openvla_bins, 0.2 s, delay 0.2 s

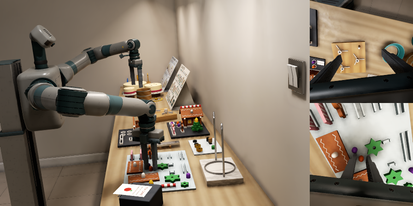R -17 272 1538, 8 97 23, 89 3 -46, 30. L -116 -122 2358, 8 97 23, -40 -18 90, 128. Base. Camera 643, -8 -97 -23

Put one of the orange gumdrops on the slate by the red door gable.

128 128 128 128 128 128 52 128 128 128 128 128 128 255 128 128 128
